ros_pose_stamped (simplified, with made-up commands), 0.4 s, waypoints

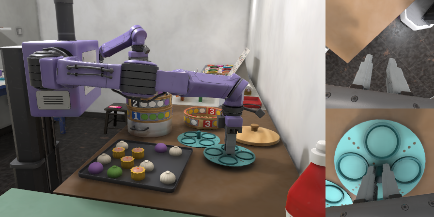R 629 -184 930, 0 0 -100, -4 -100 0, 15. L 278 418 1092, 0 0 -100, -92 -40 0, 29. Base. Camera 396 -1025 1303, 1 96 -27, 100 -1 0
right_pose: {position: {x: 0.6289, y: -0.1843, z: 0.9297}, orientation: {x: -1.000, y: 0.019, z: 0.000, w: 0.001}}
right_gripper: {position: 0.0149}
left_pose: {position: {x: 0.2778, y: 0.4180, z: 1.0915}, orientation: {x: 0.835, y: -0.550, z: 0.002, w: 0.001}}
left_gripper: {position: 0.0289}
base: {forward: 0.0000, left: 0.0000, turn_left: 0.000}

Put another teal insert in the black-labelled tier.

right_pose: {position: {x: 0.6036, y: -0.1589, z: 1.0238}, orientation: {x: -1.000, y: -0.017, z: -0.001, w: 0.001}}
right_gripper: {position: 0.0123}
left_pose: {position: {x: 0.2772, y: 0.4180, z: 1.0914}, orientation: {x: 0.835, y: -0.550, z: 0.002, w: 0.000}}
